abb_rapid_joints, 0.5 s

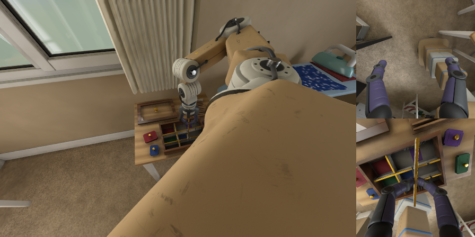R joints 89 73 -114 138 -77 -19 -52, 196 -396 126, -4 -6 -100, -90 -43 6, 0, tips 0 -8 145, 0 7 146. L joints 125 44 -107 122 -84 24 -105, 330 290 320, 0 0 -100, 0 -100 0, 126, tips 0 75 146, 0 -74 147. Torso joints 554. Base. Head -58 54. Camera 56 -63 654, 31 -50 -81, -85 -53 0
T_ROB_R: MoveAbsJ [89.0,73.2,-113.9,138.1,-77.1,-18.5,-51.9], vmax, fine, tool0;
T_ROB_R: g_MoveTo 0.0;
T_ROB_R: Set_thumb [0.0,-7.8,145.1];
T_ROB_R: Set_index [0.0,7.3,146.1];
T_ROB_L: MoveAbsJ [125.0,44.4,-107.2,121.9,-83.7,24.3,-104.7], vmax, fine, tool0;
T_ROB_L: g_MoveTo 126.1;
T_ROB_L: Set_thumb [0.0,74.6,146.0];
T_ROB_L: Set_index [0.0,-74.0,146.6];
Set_torso [554.3];
Set_base [0.0,0.0,0.0];
Set_head [-58.0,53.7];

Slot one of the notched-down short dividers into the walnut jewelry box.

T_ROB_R: MoveAbsJ [81.9,70.0,-115.1,135.4,-72.2,-26.2,-72.5], vmax, fine, tool0;
T_ROB_R: Set_thumb [0.0,12.3,133.6];
T_ROB_R: Set_index [0.0,-22.8,126.9];
T_ROB_L: MoveAbsJ [125.0,44.5,-107.2,122.0,-83.7,24.3,-104.8], vmax, fine, tool0;
Set_head [-57.9,53.7];
